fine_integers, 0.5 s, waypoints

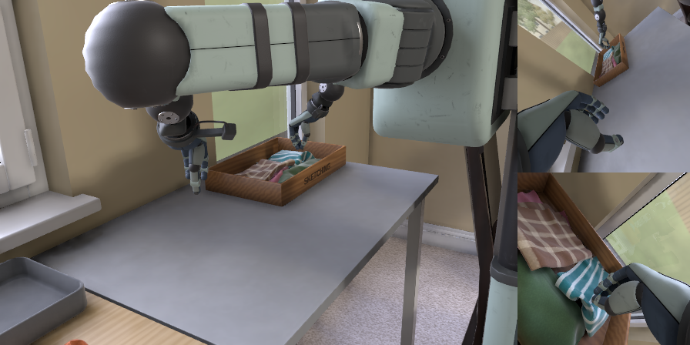R 562 -440 813, 0 -1 -100, 100 0 0, 0, tips 13 34 103, 18 45 105, 3 47 105, -11 48 102. L 408 183 933, 5 -8 -100, -54 84 -9, 40, tips 12 -13 104, 18 -66 105, 3 -65 106, -10 -66 102. Base. Camera -142 781 1223, 54 -77 -33, -83 -56 -4
56211,-43966,81319,22132,22189,-83,0,1270,3417,10328,1766,4549,10465,342,4716,10482,-1062,4834,10226,40817,18330,93264,-8719,29914,-1398,3988,1215,-1306,10449,1758,-6569,10515,339,-6540,10555,-1040,-6621,10222,0,0,0

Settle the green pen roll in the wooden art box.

55901,-43925,80309,22136,22188,-80,432,1286,3072,10451,1776,4780,10514,344,4746,10490,-1061,4842,10219,40816,18328,93260,-8720,29920,-1393,3994,1224,-1291,10450,1754,-6575,10512,343,-6546,10551,-1037,-6656,10221,9,-19,-1
